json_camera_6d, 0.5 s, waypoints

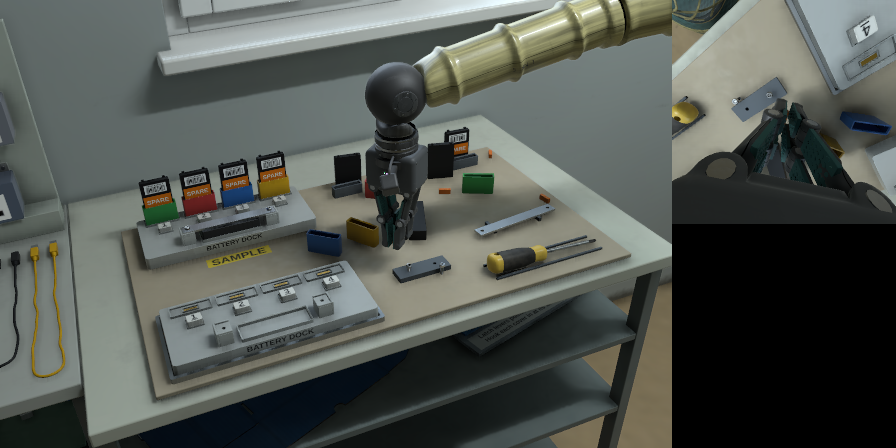R 97 12 1073, 6 84 54, -87 -22 44, 6. Base. Camera 667, -5 -84 -54
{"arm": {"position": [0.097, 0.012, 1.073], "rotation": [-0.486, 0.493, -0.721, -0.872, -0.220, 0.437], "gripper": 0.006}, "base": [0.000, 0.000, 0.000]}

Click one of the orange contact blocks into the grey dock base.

{"arm": {"position": [-0.084, 0.049, 1.013], "rotation": [-0.757, 0.384, -0.528, -0.651, -0.380, 0.658], "gripper": 0.000}, "base": [0.000, 0.000, 0.000]}
